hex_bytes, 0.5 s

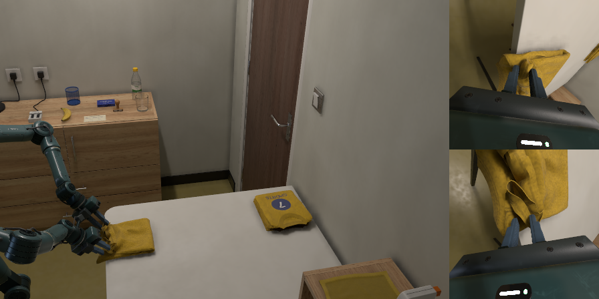R -426 1259 1321, 55 76 35, 76 -63 18, 22. L -464 1261 1470, 65 76 -5, 76 -63 18, 22. Base. Camera 2077, 2 51 86, 100 -3 0

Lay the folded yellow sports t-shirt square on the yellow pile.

81E7E87638407FB80699D7E17E076782A8087F79A1800800800
